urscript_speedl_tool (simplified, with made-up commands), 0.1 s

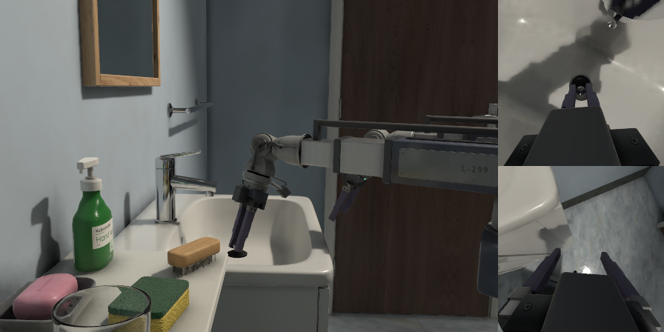R 263 358 1375, -36 91 22, 53 0 85, 80. L -27 367 1105, -29 94 -16, -48 0 88, 19. Camera 1152, 0 16 99, 100 -1 0

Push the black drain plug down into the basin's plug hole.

right: speedl(in_tool([0.000, 0.000, 0.000, 0.00, 0.00, 0.00]), a=5)
right: rq_move(0)
left: speedl(in_tool([0.016, -0.015, 0.005, 0.00, 0.00, 0.00]), a=5)
left: rq_move(254)
